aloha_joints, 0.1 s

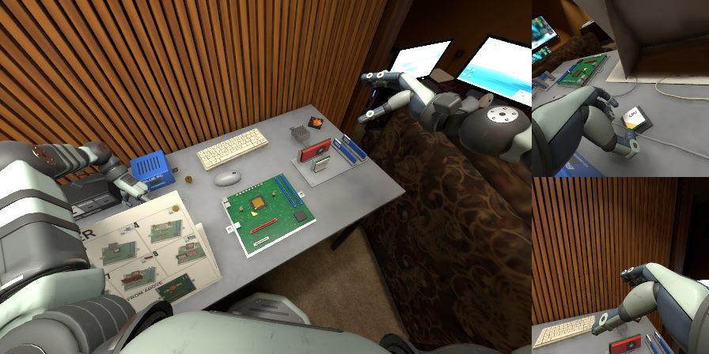R joints 143 68 49 120 12 3 -15, 529 -148 398, 26 82 -50, 94 -8 34, 81, tips 13 -10 103, 18 89 104, 3 90 105, -11 90 102. L joints 107 46 -7 59 -32 -81 -100, 380 452 46, -37 4 -93, 7 100 1, 31, tips 13 -10 91, 13 -69 92, 6 -36 63, -8 -34 56. Torso joints 728. Base. Head 7 54. Camera 126 9 651, 58 7 -81, 12 -99 0
[1.868, 0.800, -0.118, 1.036, -0.563, -1.420, -1.753, 0.38, 0.013, -0.010, 0.091, 0.013, -0.069, 0.092, 0.006, -0.036, 0.063, -0.008, -0.034, 0.056, 2.489, 1.186, 0.856, 2.100, 0.211, 0.052, -0.270, 1.00, 0.013, -0.010, 0.103, 0.018, 0.089, 0.104, 0.003, 0.090, 0.105, -0.011, 0.090, 0.102, 0.728, 0.000, 0.000, 0.000, 0.121, 0.949]

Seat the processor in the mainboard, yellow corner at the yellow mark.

[1.868, 0.799, -0.120, 1.039, -0.564, -1.415, -1.753, 0.38, 0.013, -0.010, 0.091, 0.013, -0.069, 0.092, 0.006, -0.036, 0.063, -0.008, -0.034, 0.056, 2.489, 1.186, 0.856, 2.100, 0.211, 0.052, -0.270, 1.00, 0.013, -0.010, 0.103, 0.018, 0.089, 0.104, 0.003, 0.090, 0.105, -0.011, 0.090, 0.102, 0.728, 0.000, 0.000, 0.000, 0.121, 0.949]
